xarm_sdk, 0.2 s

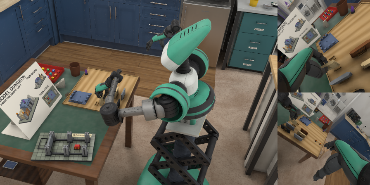R 336 -342 315, 1 0 -100, 98 20 1, 96, tips 15 -12 123, 21 106 124, 4 106 125, -13 107 122, -28 104 102. L 553 20 96, 0 1 -100, -99 -14 -1, 5, tips 15 -35 124, 24 -54 126, 6 -57 124, -10 -41 58, -21 -40 52. Base. Camera -203 1206 1255, 30 -72 -62, -91 -42 4
right.set_servo_cartesian([335.8, -341.9, 315.4, 179.3, -0.1, 101.3])
right.set_gripper_position(850)
right.move_thumb(15.0, -12.1, 123.0)
right.move_index(21.1, 105.7, 124.2)
right.move_middle(4.0, 106.3, 125.3)
right.move_ring(-12.5, 106.7, 121.6)
right.move_little(-28.1, 104.4, 102.2)
left.set_servo_cartesian([552.9, 20.1, 95.6, -179.7, 0.6, -82.0])
left.set_gripper_position(46)
left.move_thumb(14.6, -35.3, 123.7)
left.move_index(24.5, -54.4, 125.6)
left.move_middle(5.9, -56.7, 124.1)
left.move_ring(-9.6, -40.5, 57.9)
left.move_little(-21.3, -40.0, 52.2)
base.move(0.0, 0.0, 0.0)

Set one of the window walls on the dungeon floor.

right.set_servo_cartesian([335.5, -341.0, 315.7, 179.3, -0.1, 101.3])
right.move_thumb(14.9, -12.0, 123.1)
right.move_index(21.1, 105.6, 124.3)
right.move_ring(-12.6, 106.7, 121.6)
left.set_servo_cartesian([545.5, 65.9, 116.1, -180.1, 0.6, -89.9])
left.set_gripper_position(0)
left.move_thumb(17.0, -50.0, 118.6)
left.move_index(21.9, -45.3, 121.7)
left.move_middle(5.8, -50.7, 121.1)
left.move_ring(-9.7, -40.7, 57.7)
left.move_little(-21.0, -40.1, 52.0)
base.move(-0.1, 0.1, 0.0)
